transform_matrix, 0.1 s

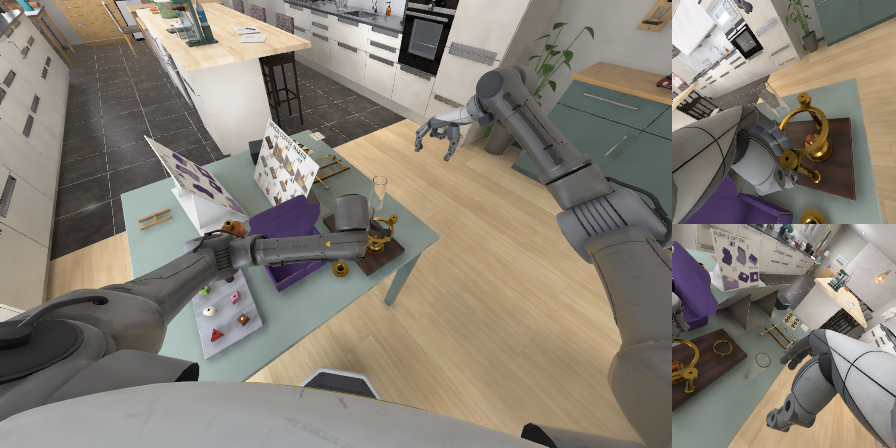R 783 -199 335, 0 0 -100, 55 84 0, 74, tips 11 6 134, 25 96 136, 7 96 135, -11 43 72. L 569 -12 157, -1 -1 -100, -98 18 1, 31, tips 15 -27 134, 25 -74 135, 7 -74 135, -11 -43 71. Base. Camera 132 10 736, 62 9 -78, 14 -99 0
right matrix: -0.836 0.548 0.002 0.783 0.548 0.836 0.001 -0.199 -0.001 0.002 -1.000 0.335; gripper: 0.074; thumb: 0.011 0.006 0.134; index: 0.025 0.096 0.136; middle: 0.007 0.096 0.135; ring: -0.011 0.043 0.072
left matrix: -0.181 -0.983 -0.015 0.569 -0.984 0.181 -0.007 -0.012 0.009 0.013 -1.000 0.157; gripper: 0.031; thumb: 0.015 -0.027 0.134; index: 0.025 -0.074 0.135; middle: 0.007 -0.074 0.135; ring: -0.011 -0.043 0.071
base: 0.000 0.000 0.000

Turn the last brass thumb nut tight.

right matrix: -0.836 0.548 0.002 0.784 0.548 0.836 0.002 -0.199 -0.001 0.003 -1.000 0.335
left matrix: 0.028 -1.000 -0.008 0.568 -1.000 -0.028 0.002 -0.014 -0.002 0.007 -1.000 0.157; gripper: 0.023; thumb: 0.016 -0.031 0.134; index: 0.025 -0.070 0.135; middle: 0.007 -0.069 0.135
